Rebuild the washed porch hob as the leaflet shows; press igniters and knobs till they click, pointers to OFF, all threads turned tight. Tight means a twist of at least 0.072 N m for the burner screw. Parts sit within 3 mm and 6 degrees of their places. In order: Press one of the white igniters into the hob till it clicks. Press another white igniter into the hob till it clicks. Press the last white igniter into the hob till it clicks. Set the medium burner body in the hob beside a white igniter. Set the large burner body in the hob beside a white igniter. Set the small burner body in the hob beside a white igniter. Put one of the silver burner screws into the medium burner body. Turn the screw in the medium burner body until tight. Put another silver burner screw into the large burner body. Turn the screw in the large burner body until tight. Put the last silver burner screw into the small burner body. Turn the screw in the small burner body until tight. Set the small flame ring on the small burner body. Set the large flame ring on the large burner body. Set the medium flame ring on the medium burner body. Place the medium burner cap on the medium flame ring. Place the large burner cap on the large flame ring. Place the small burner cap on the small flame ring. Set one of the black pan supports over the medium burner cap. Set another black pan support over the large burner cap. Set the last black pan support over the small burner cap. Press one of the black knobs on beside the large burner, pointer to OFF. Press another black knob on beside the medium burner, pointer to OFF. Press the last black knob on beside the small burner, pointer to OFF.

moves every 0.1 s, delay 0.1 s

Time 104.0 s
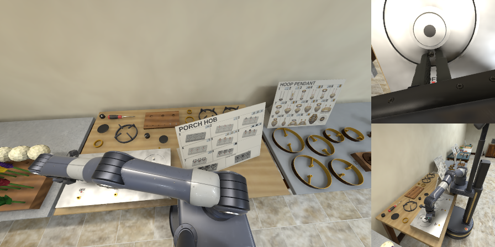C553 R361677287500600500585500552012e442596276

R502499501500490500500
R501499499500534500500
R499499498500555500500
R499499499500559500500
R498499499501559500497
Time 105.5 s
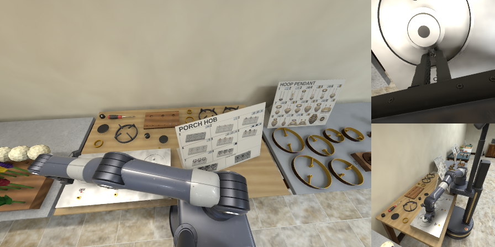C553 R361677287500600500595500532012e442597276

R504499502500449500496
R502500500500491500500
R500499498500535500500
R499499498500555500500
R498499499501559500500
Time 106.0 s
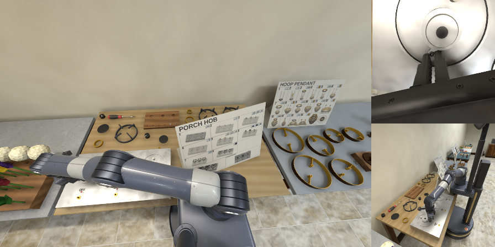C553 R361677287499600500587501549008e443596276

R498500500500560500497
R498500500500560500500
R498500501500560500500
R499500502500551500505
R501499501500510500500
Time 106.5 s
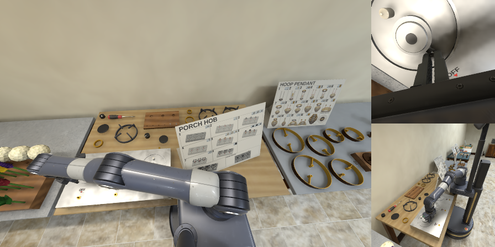C553 R359677287500600500583500444007e442601276

R503500499500466500500
R504499498500444501500
R505499499500440501500
R504498500500441500500
R504499501500440500500
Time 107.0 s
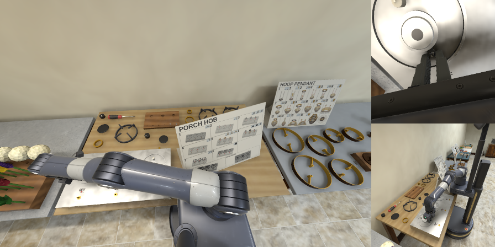C553 R361677287500600500599500510012e442597276

R504499501500441500500
R504499502500449500496
R502499500500490500500
R500499499500534500500
R499499499500555500500
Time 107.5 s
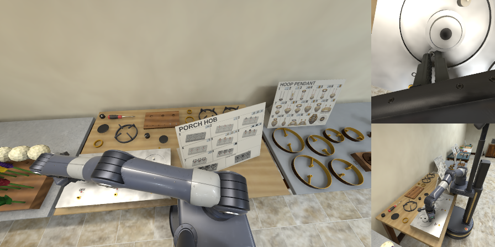C553 R361677287499600500576500565008e443596276

R498499499500558500500
R498499500500559500500
R498499500500560500500
R498499501500559500500
R499499502501551500504
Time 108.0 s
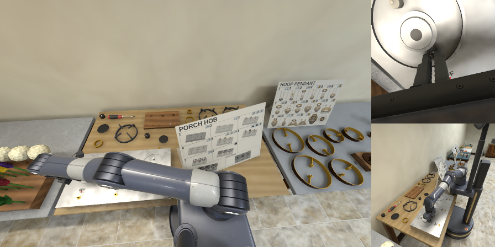C553 R360677287500600500593500462008e442600276

R501499501501511500500
R503500499500466501500
R504500498499444501500
R505499499500440500500
R505499500500441500500
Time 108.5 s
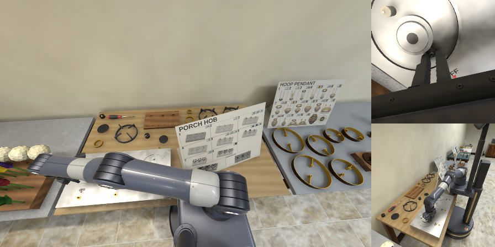C553 R360677287500600500599500488012e442598276

R504499500500440500500
R504499502500441500500
R504499502500449500496
R502499500499491500500
R500499498500534500500
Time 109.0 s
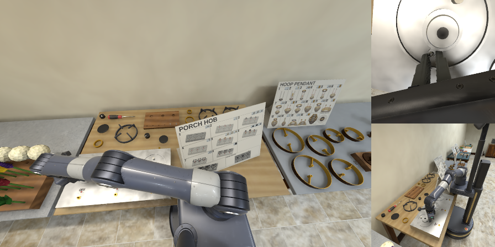C553 R362677287499600500566500576008e443595276

R499499499500555500500
R498499499500560500500
R498499500500559500500
R498499500500559500500
R498499501500559500500
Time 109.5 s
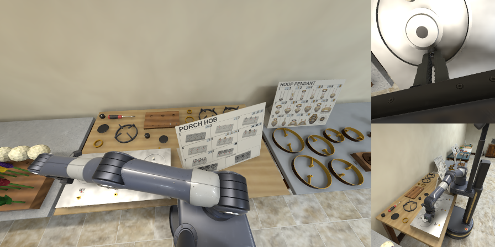C553 R360677287500600500599500483008e442599276

R499499501501551500504
R501499500501509500500
R503500499500466500500
R504499499499444500500
R504499499499445500500
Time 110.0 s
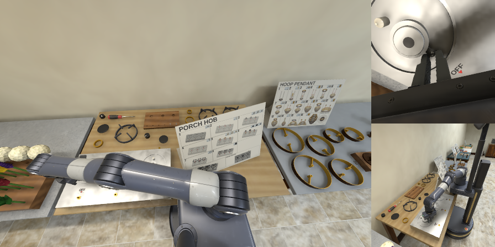C553 R360677287500600500594500466012e442599276

R503499500500465501500
R502500500500488500500
R502499500500498500500
hold
hold
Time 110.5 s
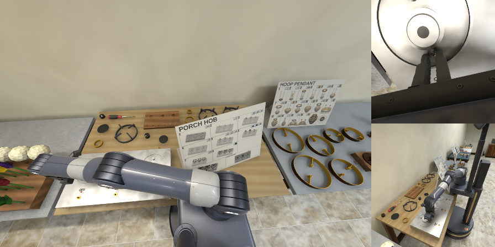C553 R361677287500600500600500508012e442598276

R502499500500475500500
R504499500500450500500
R504499501500442500500
R504499502500449500496
R502500501500490500500
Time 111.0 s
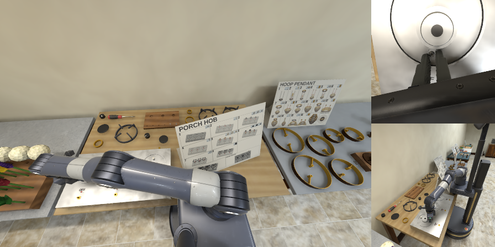C553 R361677287500600500572500569012e443596276

R500499499500535500500
R499499499500556500500
R498499499500559500500
R498499500500559500500
R498499501500560500500
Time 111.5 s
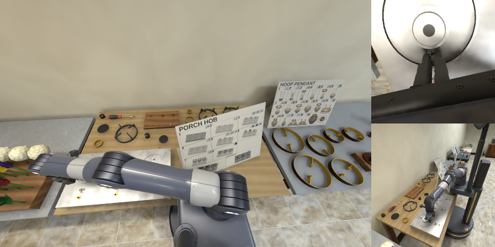C553 R360677286500600500600500506008e442598276

R498499501501560500500
R499499502501552500504
R501499500500509501500
R503499499500465501500
R504499498500445500500
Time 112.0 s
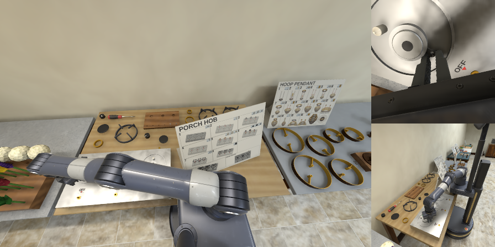C553 R360677287500600500585500448012e442599276

R504499499500441500500
R505500500500441500500
R505499501500440500500
R504499502499440500500
R504499502499448500496
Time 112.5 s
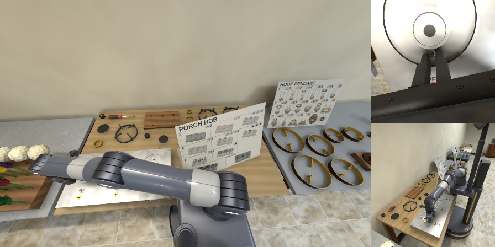C553 R361677287499600500585500552012e443596276

R502499500500490500500
R500499498501534500500
R499499498500555500500
R498499499500559500500
R498499500500559500500
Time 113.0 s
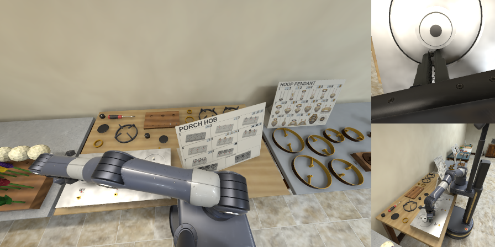C553 R361677287500600500596500528008e442597276

R498499500500559500500
R498499501500559500500
R499499502501552500504
R501499500501509500500
R502499499500466501500
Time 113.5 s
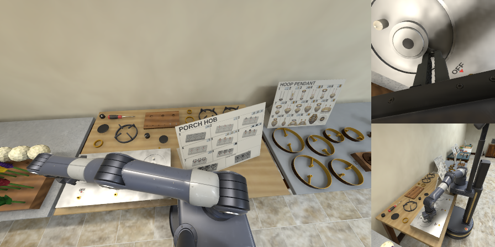C553 R359677287500600500577500436008e442601276

R504499499499445501500
R504499499499444500500
R503499499500465500500
R502499499500488500500
R502499500500498500500
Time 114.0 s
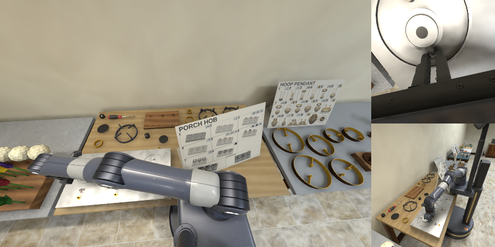C553 R360677286500600500600500508012e442598276

hold
hold
hold
R502499500500483500500
R503500500500465500500
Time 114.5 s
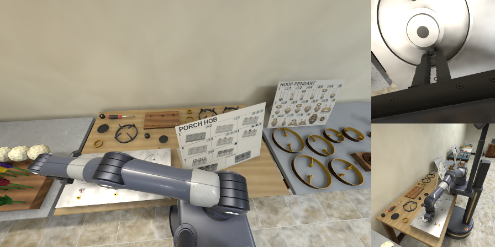C553 R361677287500600500598500518012e442598276

R504500501500460500500
R503499501500464500488
R502499501500477500500
R502499500500492500500
R502499500
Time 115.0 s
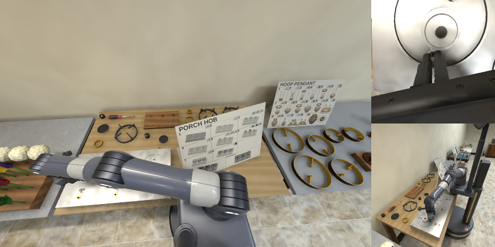C553 R361677287500600500577500564007e443596276

R502499500500503500500
R501499499500515500500
R500499499500528500500
R500499499500537500500
R499499499500540500500
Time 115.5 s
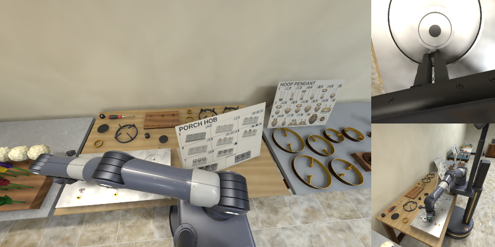C553 R361677287500600500595500533007e442597276

R499499500500542500500
R499499500500543500500
R499499500500544500500
R499499501501540500500
R500499501501525500500
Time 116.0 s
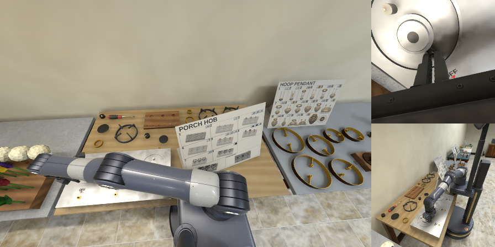C553 R360677287500600500590500456007e442601276

R500500500500509501510
R501500500500501501506
R502499500500500500500
hold
R501499500
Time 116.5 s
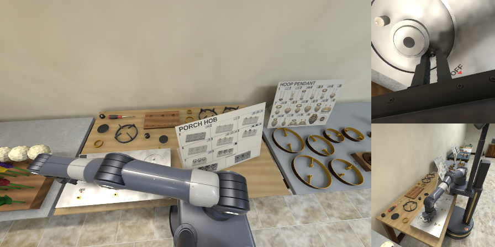C553 R360677287500600500586500449013e442600276

hold
hold
R503499499500477500500
R504499499500455500500
R504499499500447500500
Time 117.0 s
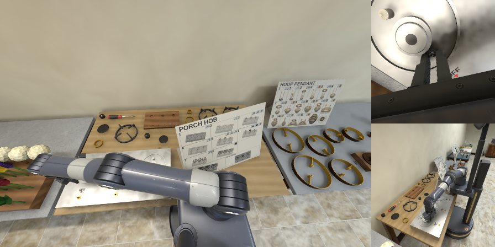C553 R360677287500600500598500480013e442599276

R504499500500445500500
R504499500499446500500
R504499501499449500487
R503499501500468500500
R502499500500489500500
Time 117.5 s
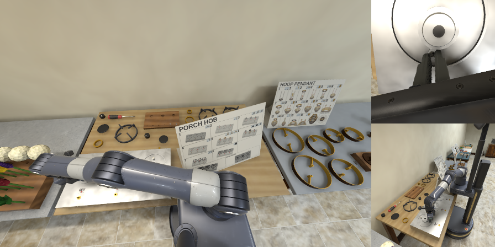C553 R361677287500600500578500563008e442596276

R502499500
R502499500500503500500
R501499500500515500500
R500499499500528500500
R499499499500537500500
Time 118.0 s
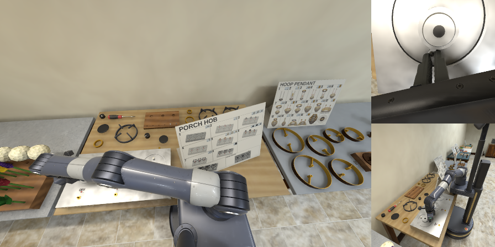C553 R361677287500600500588500547007e442597276

R499499499500542500500
R499500500500543500500
R499500500501544500500
R499500501501543500500
R499500501500539501500
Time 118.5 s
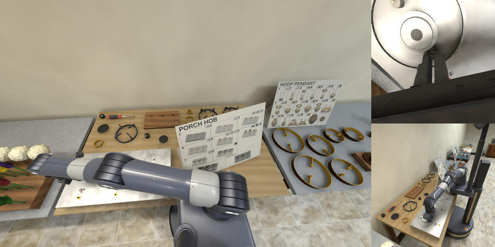C553 R360677287500600500595500470007e442600276

R499500500500525501500
R500500500500509500510
R501500500500502500507
R501499500
hold
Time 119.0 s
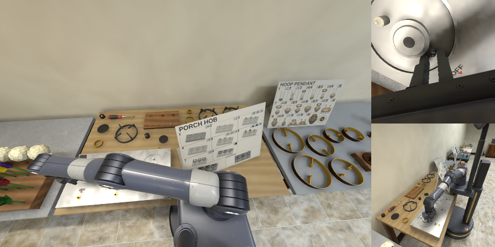C553 R359677287500600500586500449014e442601276

hold
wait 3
R502490500
R502479500
R506471504500499500500
R512469510500497500510
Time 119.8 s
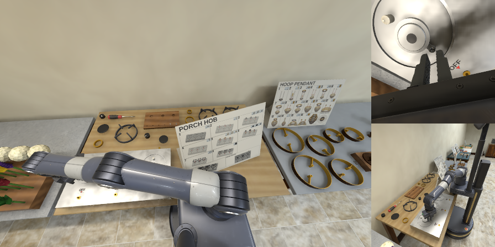C553 R360670287500600500586500450014e443595276

R524472521500496500500
R536479532500495500500
R544485539500494500500
R546491540500494500500
R547495542500494500500
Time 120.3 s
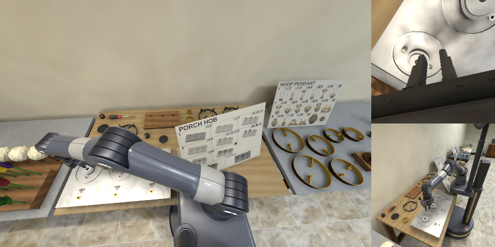C553 R378660304499600500591501458024e455570284

R547497542500493500500
R546498541500492499500
R546499541500492499500
R547500541500493500500
R546501540500493500500
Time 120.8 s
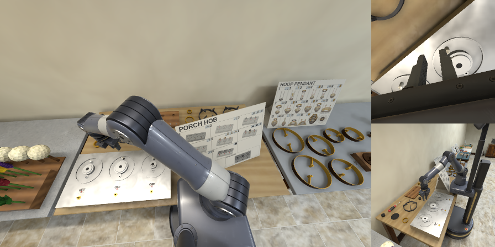C553 R403660327499600500596501471024e468557295

R547501541500492500500
R547502542500492499500
R547503541501492499500
R546504541501492500500
R545505540500492500500
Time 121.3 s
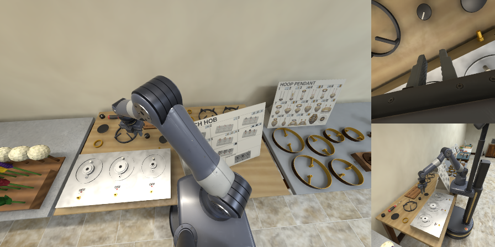C553 R428662350500600500599501486024e480553306

R545507540500493500500
R545508540500493500500
R545509540500493500500
R544513539501493500500
R543518537501494500500
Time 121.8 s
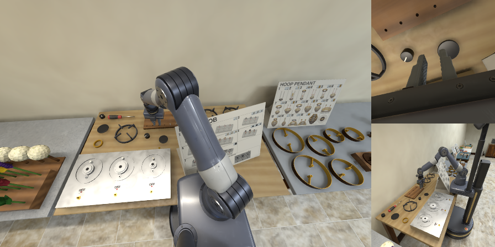C553 R452667372499600500600501500024e491556319

R538525533500495499500
R530530526500495499500
R518528515501496500500
R508521505
R503510500501499500500
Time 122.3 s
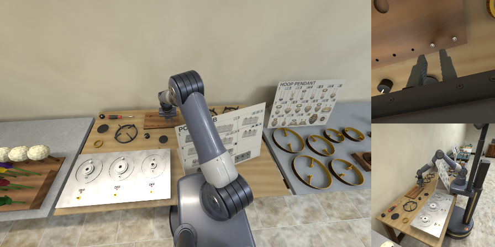C553 R465681384500600500600500508024e495565330

hold
hold
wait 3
R500499499
hold
R500499499
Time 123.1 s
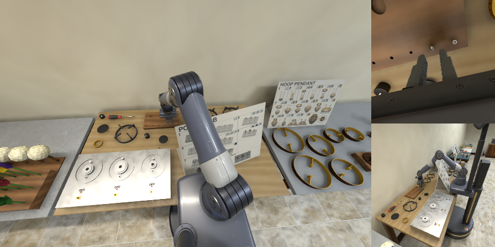C553 R465682384500600500600500508024e495566330

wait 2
R501506498
R501513498
R501515499
R501512499
R501506499
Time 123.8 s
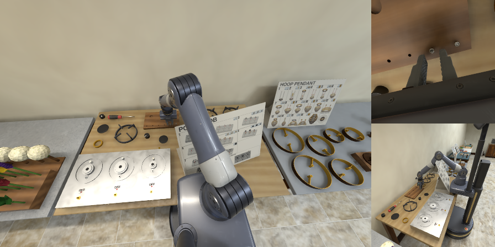C553 R465687384500600500600500508024e493569332

R501502499
hold
R501499499500500500476
hold
hold
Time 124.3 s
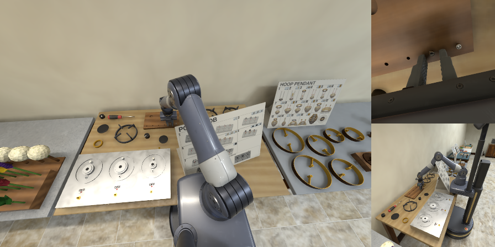C553 R465689384500600500600500508015e493570332

hold
hold
hold
hold
hold
R501489499
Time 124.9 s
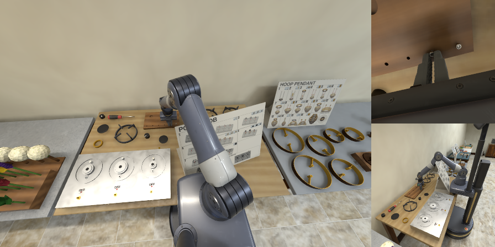C553 R465689384500600500600500508007e493569332

R501478499
R499464497500498501500
R496455491500496500500
R488455478500494500500
R479462465500492500500
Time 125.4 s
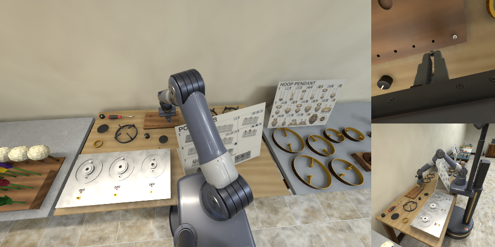C553 R463672381500600501599500512007e495557324

R473472455499490500500
R471482451499489500500
R469488449500488500500
R469491448500488500500
R469493448500488500500
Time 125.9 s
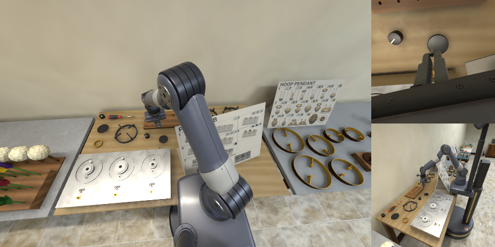C553 R448661356500600501595500532007e490547307

R469494448499488501500
R468495448499487501500
R469496448500487500500
R469497448500488500500
R469499448499488500500
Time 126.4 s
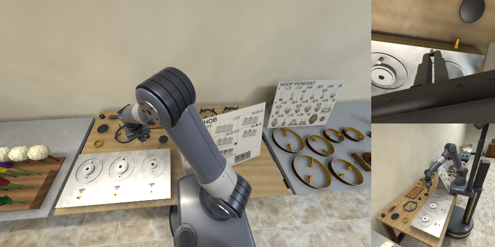C553 R430658328500600501585500553007e483544292

R469500448499488500500
R469502449500489501500
R469505449500489501500
R470509450500490500500
R475516458499492500500
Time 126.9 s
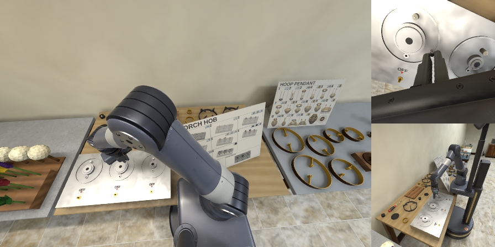C553 R413660300500600501571500570007e473547280

R481523468499493501500
R490524483500496501500
R497520494500498501500
R501511500
R501503501
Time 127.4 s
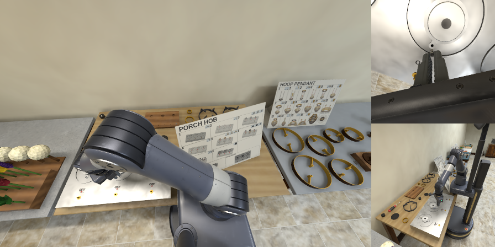C553 R406671288499600500565500576007e465553277

hold
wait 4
R501500501
hold
hold
hold
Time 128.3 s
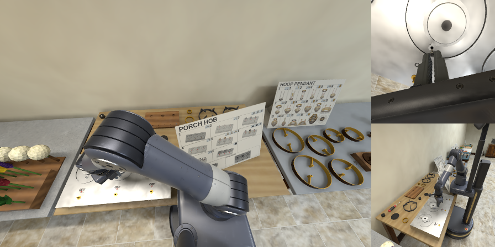C553 R406672289499600500565500576007e465554277

R501503500500500499500
R501507500
R500508500500500499500
R501507500
R501507500
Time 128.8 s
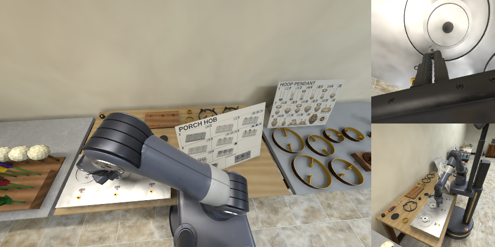C553 R406675289501600500565499576007e463556277

R501507500
R501504500
hold
hold
R500501500500522501500
